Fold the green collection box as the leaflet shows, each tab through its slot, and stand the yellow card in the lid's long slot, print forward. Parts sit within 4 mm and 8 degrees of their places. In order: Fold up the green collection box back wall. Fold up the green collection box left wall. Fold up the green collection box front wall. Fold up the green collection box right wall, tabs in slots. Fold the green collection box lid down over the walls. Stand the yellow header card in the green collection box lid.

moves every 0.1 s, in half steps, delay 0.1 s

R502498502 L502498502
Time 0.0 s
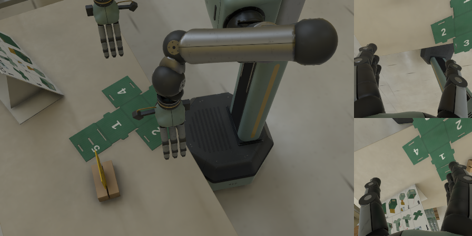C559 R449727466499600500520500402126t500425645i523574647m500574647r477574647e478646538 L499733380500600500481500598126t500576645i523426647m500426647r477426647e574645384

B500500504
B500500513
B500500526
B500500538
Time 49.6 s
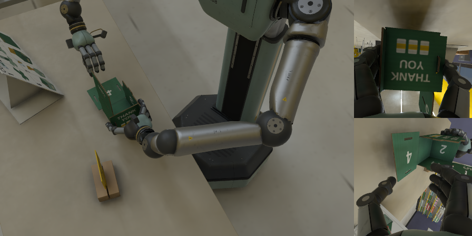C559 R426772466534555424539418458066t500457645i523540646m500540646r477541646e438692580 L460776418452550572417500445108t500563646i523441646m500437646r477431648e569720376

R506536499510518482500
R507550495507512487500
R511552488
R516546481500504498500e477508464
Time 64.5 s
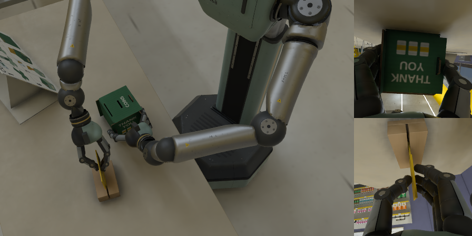C559 R443770371528578444593492536000t500490646i523510646m500508647r477507647e434689484 L460787418452550572416500445108t500564645i523442646m500437647r477433648e566724378

R502498502i500495500m500500499r500500499
Rt500502499i500498500m500498499r500498499
Rt500513494i500496498m500492497r500492497
Rt500523488i500491495m500487495r500486495
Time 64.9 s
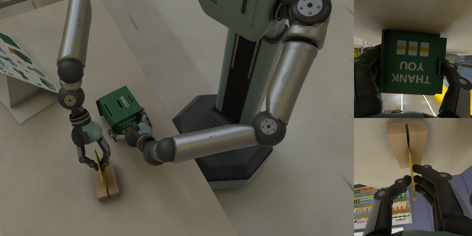C559 R443770371528578444593492536000t500489646i523507647m500507647r477507647e434689485 L460787418452550572416500445108t500564645i523442646m500437647r477433648e566724378

Rt500530481i500486492m500484492r500483492
R500496502t500529482
R500484502m500484492
R502472502e503478496
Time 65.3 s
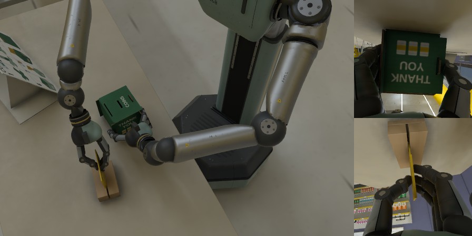C559 R442770371528578444593492536000t500491645i523506646m500506646r477505647e434689485 L460787418452550572416500445108t500564645i523442646m500437647r477433648e566724378

R502464500e503476496
R502458502
R501446516500498500500
R500428531500496500500
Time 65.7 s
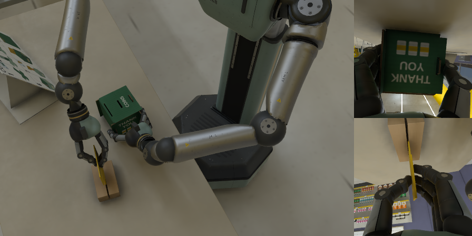C559 R443762372528578444593492536000t500491645i523507646m500506646r477505647e434684486 L460787418452550572416500445108t500564645i523442646m500437647r477433648e566724378

R499424553500492500500
R496422569500490500500
R496426577500490500500
R497432581500488498500
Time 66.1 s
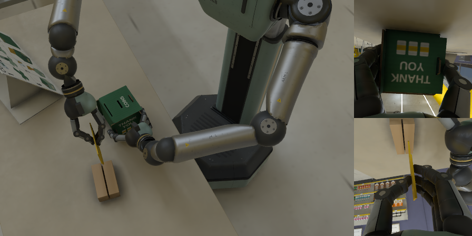C559 R442745384531578445591493541000t500491645i523507646m500506646r477505647e429674497 L460787418452550572416500445108t500564645i523442646m500437647r477433648e566724378

R498452589502486498500e487466571
R497472600502486500500
R496488605500486500500
R496498607500486498500
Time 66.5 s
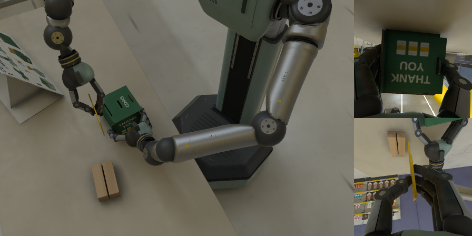C559 R441736404535578449587493549000t500491645i523507646m500506646r477505647e426667515 L460787418452550572416500445108t500564645i523442646m500437647r477433648e566724378

R495506601497486495500
R498512589491486494500
R497522573482490488500
R499528553479492485500
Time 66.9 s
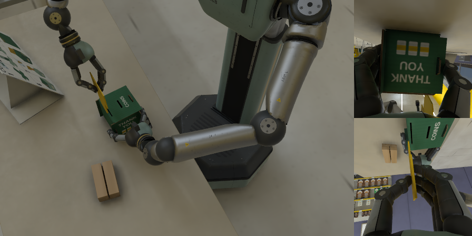C559 R440738425543574448581493558000t500491645i523507646m500506646r477505647e424671536 L460787418452550572416500445108t500564645i523442646m500437647r477433648e566724378

R500520531486496491500
hold
hold
hold
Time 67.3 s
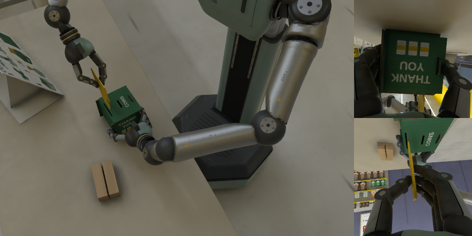C559 R440742430548567443580494560000t500491645i523507646m500506646r477505647e424677547 L460787418452550572416500445108t500564645i523442646m500437647r477433648e566724378

hold
hold
R502506498 Lt500485502
R503512495500498500500
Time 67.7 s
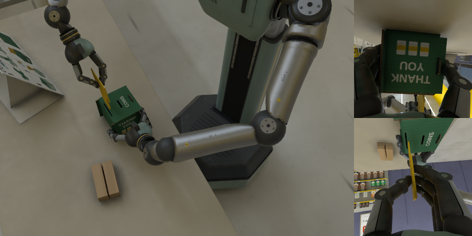C559 R440742430548567443580494560000t500491645i523507646m500506646r477505647e424677546 L460787418452550572416500445108t500564645i523442646m500437647r477433648e566724378

R504514491
R504512491498498502500
R503508496
hold
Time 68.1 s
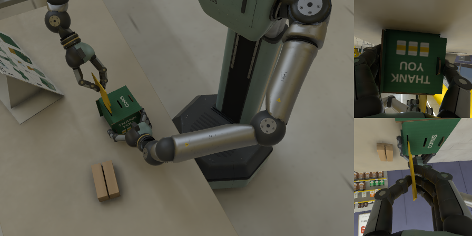C559 R440745429549566443579495561000t500491645i523507646m500506646r477505647e424678544 L460787418452550572416500445108t500563645i523442646m500437647r477433648e566724378

hold
R504498499
Rt500527484i500487494m500483492
R502500500
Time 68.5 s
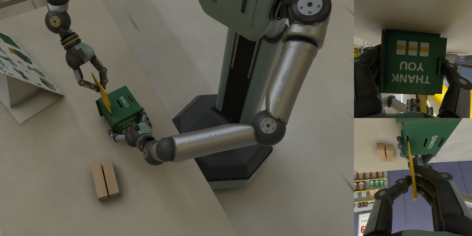C559 R440745429549566443579495561000t500491645i523507646m500506646r477505647e424679544 L460787418452550572416500445108t500563645i523442646m500437647r477433648e566724378

R502502500
R502504500
R502506500
R502506500
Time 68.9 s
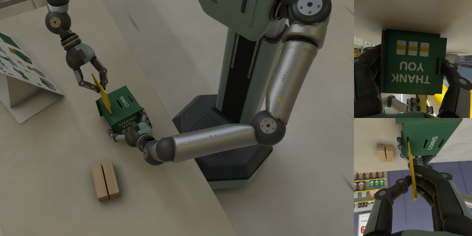C559 R440746429549566443579495561000t500491645i523507646m500506646r477505647e424679544 L460787418452550572416500445108t500563645i523442646m500437647r477433648e566724378

R502510500
hold
hold
R504500501
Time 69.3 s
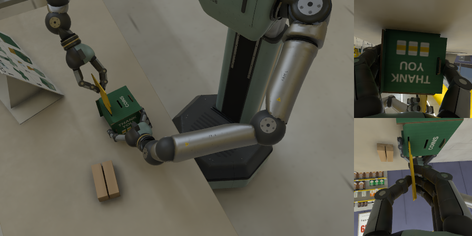C559 R440746429549566443579495561000t500491645i523507646m500506646r477505646e424679544 L460787418452550572416500445108t500563645i523442646m500437647r477433648e566724379

R504494501e502490492
R502492498
hold
hold
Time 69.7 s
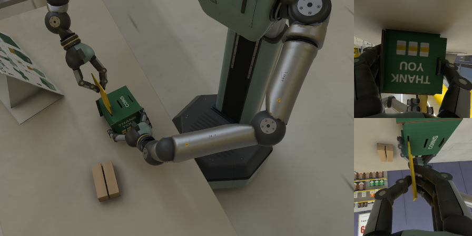C559 R440745428549566443579495561000t500491645i523507646m500506646r477505646e424678544 L460787418452550572416500445108t500563645i523442646m500437647r477433648e566724378

hold
R502500502
hold
R504504501
R504506501
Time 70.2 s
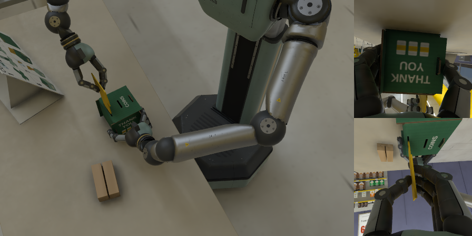C559 R440745429549566443579495561000t500491645i523507646m500506646r477505646e424678544 L460787418452550572416500445108t500563645i523442646m500437647r477433648e566724378

R502508500
R502508500
hold
Rm500482491
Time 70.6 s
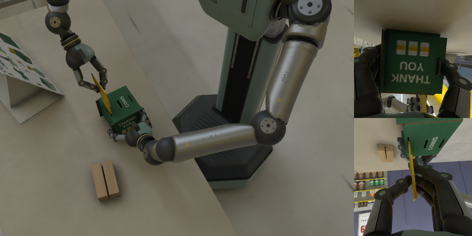C559 R440746429549566443579495561000t500491645i523507646m500506646r477505646e424678544 L460787418452550572416500445108t500563645i523442646m500437647r477433648e566724378

R502508500
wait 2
R504500501
R504492501 Lt500485503r500499500
hold
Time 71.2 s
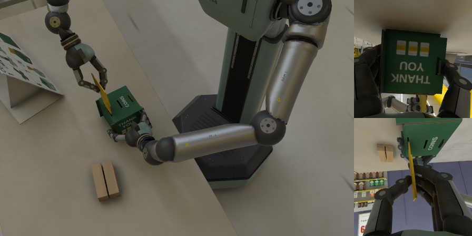C559 R440746429549566443579495561000t500491645i523507646m500506646r477505646e424678544 L460787418452550572416500445108t500563645i523442646m500437647r477433648e566724378

R502494498
hold
Lm500512502r500502500
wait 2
R504498499
hold
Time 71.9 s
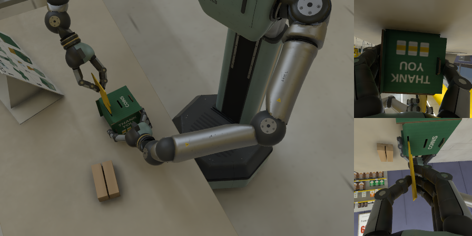C559 R440745429549566443579495561000t500491645i523507646m500506646r477505646e424678544 L460787418452550572416500445108t500563646i523442646m500437647r477433648e566724378

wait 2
R502500498
R502502498
R502504500
R502506500
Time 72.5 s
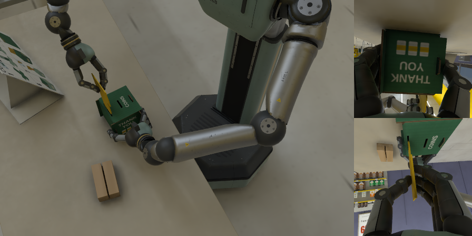C559 R440745428549566443579495561000t500491645i523507646m500506646r477505646e424678544 L460787418452550572416500445108t500563646i523442646m500437647r477433648e566724378

R502508500
R502508500
hold
hold
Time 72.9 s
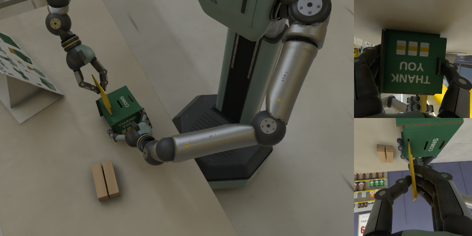C559 R440747429549566443579495561000t500491645i523507646m500506646r477505646e424679544 L460787418452550572416500445108t500563646i523442646m500437647r477433648e566724378

hold
R504504499503500505500
R507510495506500509500
R510514492510500510500
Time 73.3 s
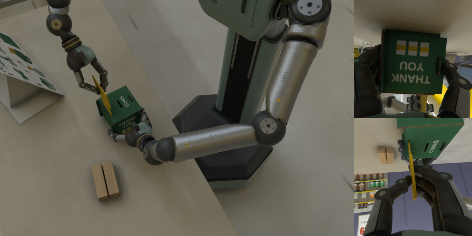C559 R440748428547568444579496561000t500491645i523507646m500506646r477505646e424678543 L460787418452550572416500445108t500563646i523442646m500437647r477433648e566724378

R510516490514500509500
R510518490514500509500
R508522489512500509500
R508528493509500506500t500526484m500481490
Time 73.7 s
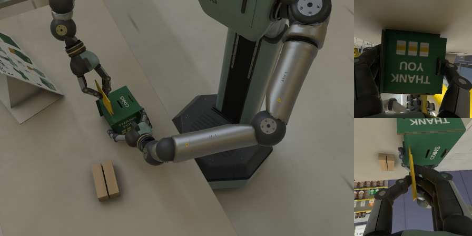C559 R442753426542576451579495561000t500491645i523507646m500506646r477505646e423676537 L460787418452550572416500445108t500563646i523442646m500437647r477433648e566724378

R505532495505500503500
R504532499
R504528501
R504524501500500502500
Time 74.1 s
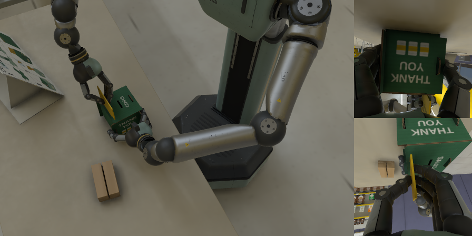C559 R442760426541579454579494561000t500491645i523507646m500506646r477505646e423677532 L460787418452550572416500445108t500563646i523442646m500437647r477433648e566724378

R504516501
R502508500
hold
hold
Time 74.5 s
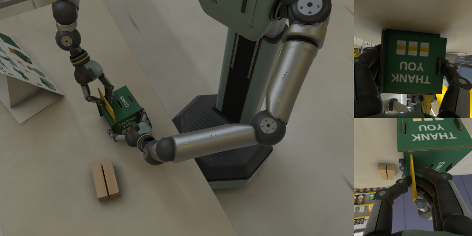C559 R442762426540579454579495561000t500491645i523507646m500506646r477505646e423679532 L460787418452550572416500445108t500563646i523442646m500437647r477433648e566724378

R504502501t500520489i500490495m500486492r500488494 L504502501t500489502i500507501m500509502
R502498500t500507497i500496499m500495498r500496499 L502498500t500496501i500502500m500503501
R502496500t500499500i500501500m500501500r500501500 Lt500501500i500499500m500500501
Lm500500501r500499500
Ri500501500m500501500r500501500 Lt500501500r500498500
Rt500500499r500501500 Lt500501500i500499500m500501500r500498500
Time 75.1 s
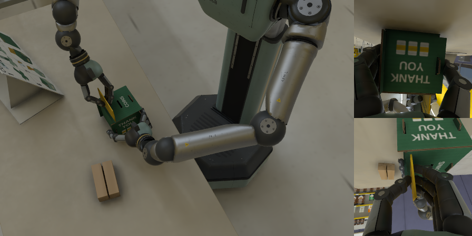C559 R442762426540579454579495561000t500489645i523508646m500507646r477507647e423678532 L459787418452550572416500445113t500565645i523440646m500434647r477432648e566724378

Rt500498500i500503500m500503500r500503500 Lt500503500i500497500m500499500r500498500
Rt500493500i500507500m500508500r500509500 Lt500507500i500492500m500494500r500497500
Rt500489500i500510500m500511500r500511500 Lt500509500i500488501m500491500r500497500
R502496502t500488500i500512500m500512500r500512500 L504496501i500493501m500494500
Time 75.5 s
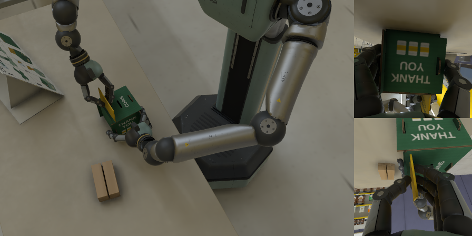C559 R442762426540579454579495561006t500487645i523511646m500510646r477510647e423678532 L460787418452550572416500445119t500569645i523436646m500432647r477429647e566724378

R496486507t500488500i500512500m500512500r500512500e502486500 L510490490i500495500r500499499
R490474516t500488500i500513500m500512500r500512500e501486513 L519482479
R484464525t500490500i500510500m500510500r500510500e504488519 L522478474
R479460532e504486528 L523478470
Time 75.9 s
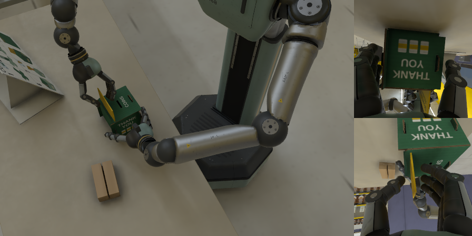C559 R441759427540579454579495561033t500474645i523525646m500525647r477525647e423676534 L461785416453550572416500445126t500576645i523427647m500426647r477427647e568723377

R473458543 L525470467
R467456552 L529460459
R466456556 L534456456
R469458553 L536452454
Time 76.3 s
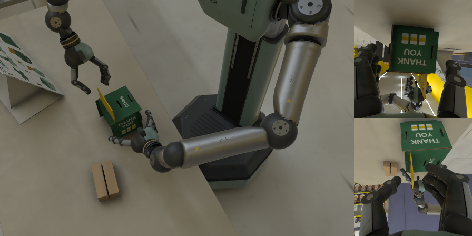C559 R434750436540579454580495560046t500467645i523531646m500531647r477531647e424674544 L466779408452550572416500445126t500576645i523427647m500426647r477426646e573719374

R483474533 L537452453
L534456456
R502498500 L520472472
L508492491
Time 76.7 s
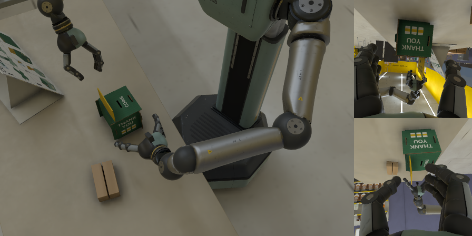C559 R430745444540579453579495561046t500467645i523531646m500531647r477531647e426673550 L473769397452550572417500445126t500576645i523427647m500426647r477426646e579712370

R502498500 L502498500
hold
hold
hold
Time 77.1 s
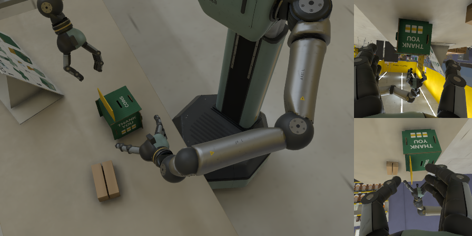C559 R430745444540579454579495561046t500467645i523531646m500531647r477531647e426673550 L474768396453550572416500445126t500576645i523427647m500426647r477426646e580711369

hold
hold
hold
hold
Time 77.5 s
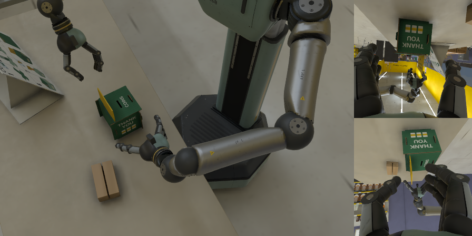C559 R430745444540579454579495561046t500467645i523531646m500531647r477531647e426673550 L474768396453550572416500445126t500576645i523427647m500426647r477426646e580711369

hold
hold
hold
hold
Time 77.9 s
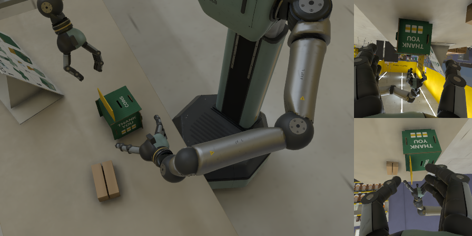C559 R430745444540579454579495561046t500467645i523531646m500531647r477531647e426673550 L474768396453550572416500445126t500576645i523427647m500426647r477426646e580711369

done
